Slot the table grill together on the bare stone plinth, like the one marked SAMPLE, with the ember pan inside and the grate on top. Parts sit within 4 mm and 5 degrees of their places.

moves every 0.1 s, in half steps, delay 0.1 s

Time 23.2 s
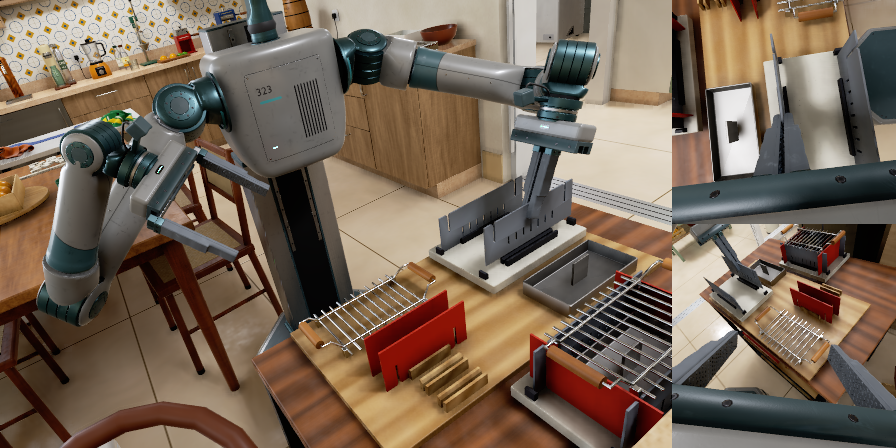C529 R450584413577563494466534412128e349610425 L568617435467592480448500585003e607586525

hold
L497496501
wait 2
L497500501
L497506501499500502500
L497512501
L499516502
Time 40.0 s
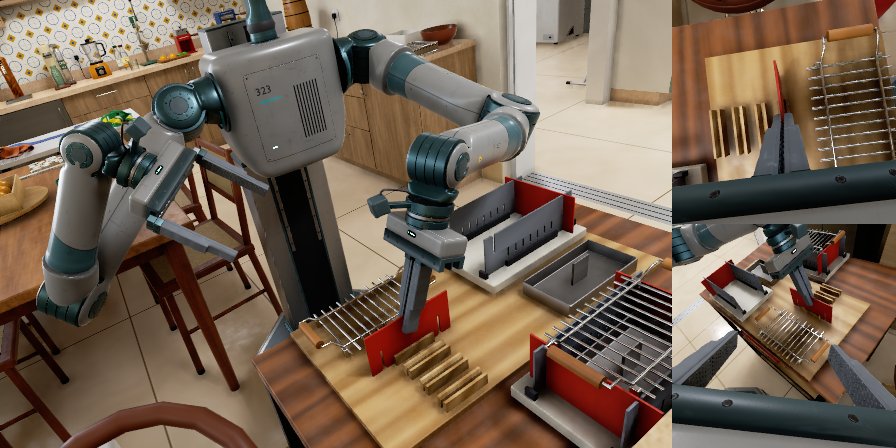C529 R449584413578563494466534412128e349610425 L504629386470594482448500586002e570582469

L501462503
L499432502500498500500
L499408502500496500500
L499388502498488499500
L501384503500478500500
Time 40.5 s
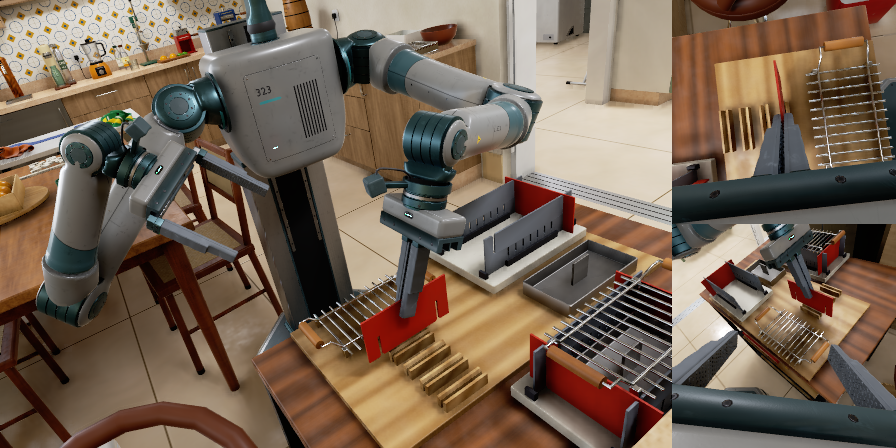C529 R449584413578563494466534412128e349610425 L504616386470594481446500584002e570574467

L503390504500468500500
L506402507499460502500
L514420518499454502500
L523438531500450500500
L534458545500448500500
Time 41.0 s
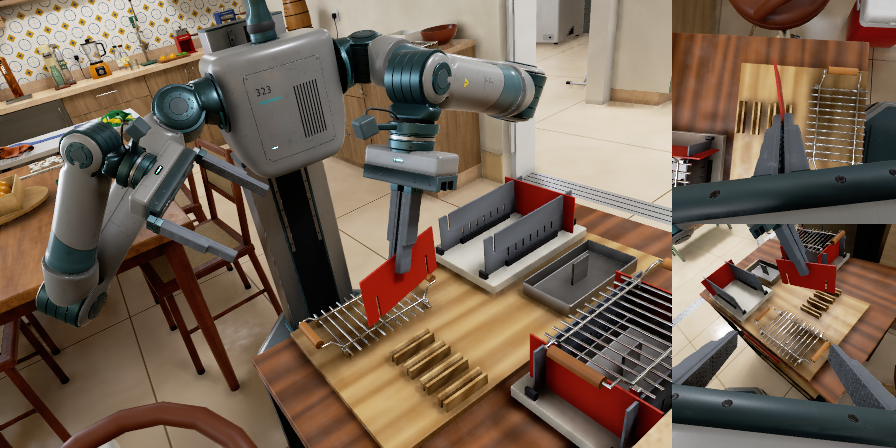C529 R449584413578563494466534412128e349610425 L505599387476594474428500569002e572566466

L544476558500448500500
L551488566500448500500e549500541
L555494572500448500500e550500543
L557496573500450500500e550500545
L556498575500450500500e544502543
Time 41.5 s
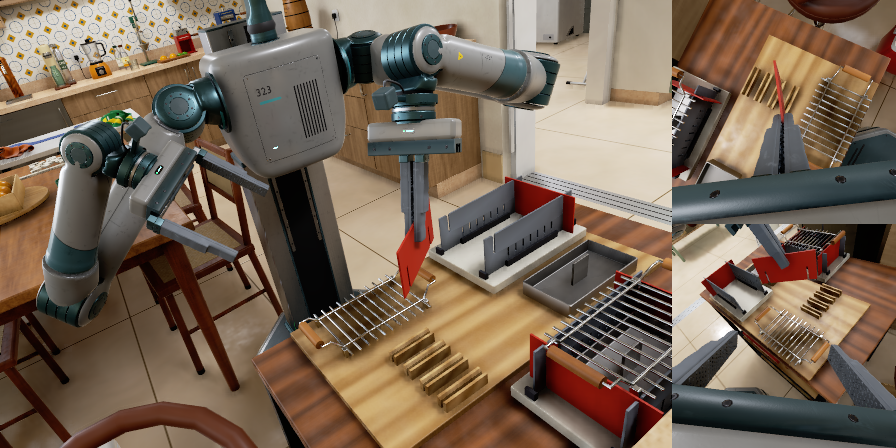C529 R449584413578563494466534412128e349610425 L515595400488593466406501535002e582564475

L556498575502448501500e540502541
L556498575502448501500e541500544
L556496575502448501500e543478544
L556496575500448500500e546464548
L557496575500448500500e545450550
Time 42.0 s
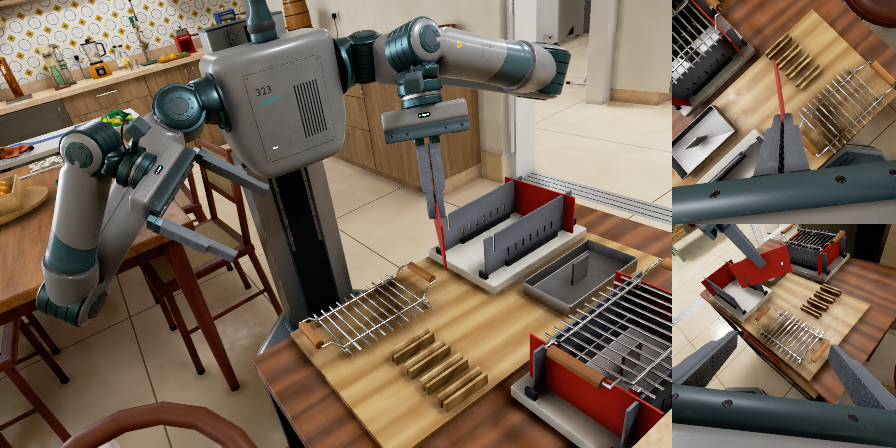C529 R449584413578563494466534412128e349610425 L526595414500593464400500500002e591562484

L556498575500448500500e546450552
L556500575502448501500e543440553
L553504571502450501500e535454547
L549510565500452500500e528470540
L542518557500456500500e523478535
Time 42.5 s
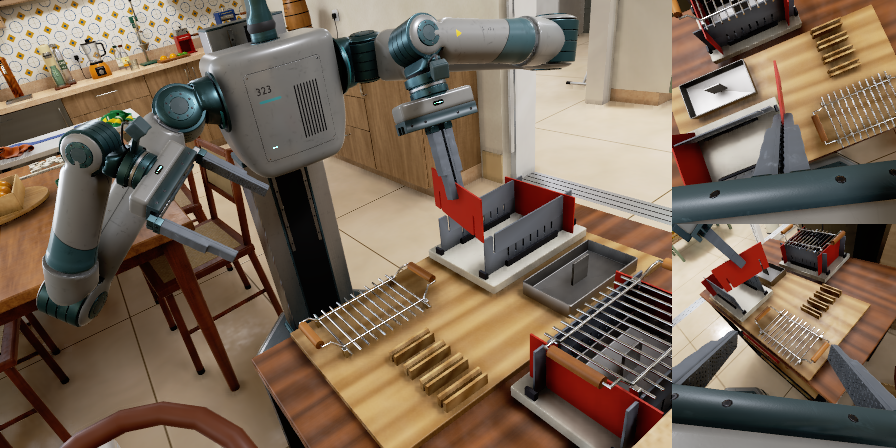C529 R449583413578563494466534412128e349610425 L537596428513593467406500465002e599552494

L532522544500464500500e515482525
L522520533500474500500e509480518
L513512519500484500500
hold
hold
